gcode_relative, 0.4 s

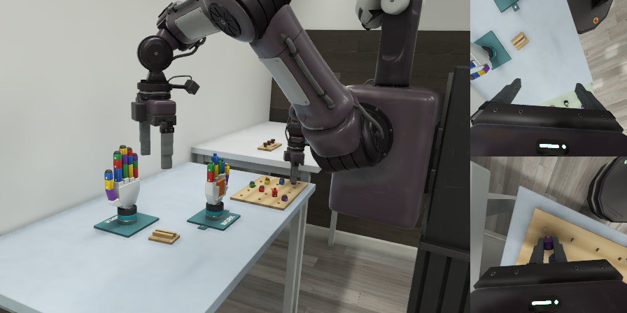R 457 -469 30, 0 0 -100, -59 81 0, 17. L 444 309 271, 0 0 -100, -91 41 0, 110. Base. Camera -105 860 466, 52 -82 -24, -84 -54 5

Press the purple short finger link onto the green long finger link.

T1 G91 G1 X1.3 Y16.2 Z47.9 A0.1 B0.0 C3.7 S0.0
T2 G91 G1 X0.0 Y-0.4 Z0.1
